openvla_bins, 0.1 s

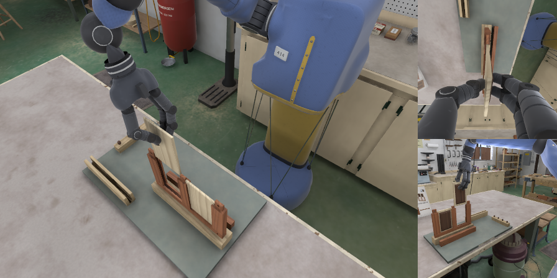R -124 -11 678, 31 74 59, 66 -62 43, 7, tips 0 -13 176, 15 16 178, -15 16 177. Base. Camera 890, -3 -64 -77

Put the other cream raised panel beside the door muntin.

128 129 130 128 128 128 0 128 128 128 128 128 128 128 128 128 128 128 128
